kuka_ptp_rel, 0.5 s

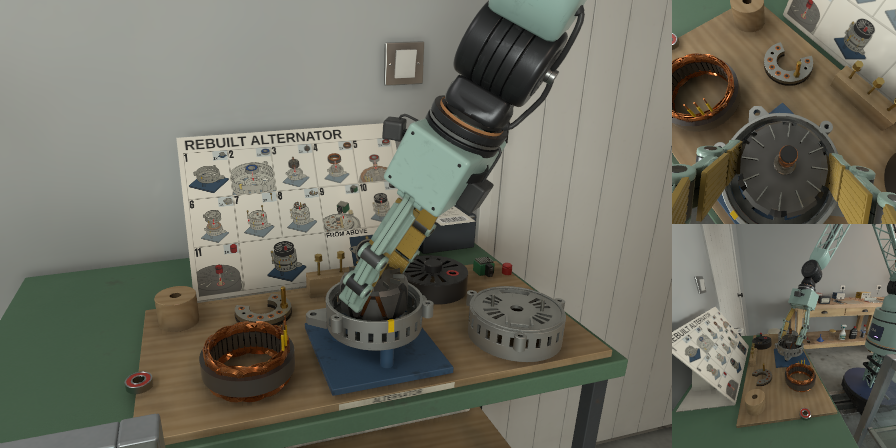R joints -13 42 106 60 14 -84, 882 269 130, 35 30 -89, 64 -77 0, 93. Torso joints 148. Camera 245 492 470, 90 -23 -36, -26 -97 -2

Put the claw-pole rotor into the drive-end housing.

PTP_REL {A1 -0.07, A2 0.44, A3 -0.08, A4 1.07, A5 -0.24, A6 -1.08}
GRIP(112.0)
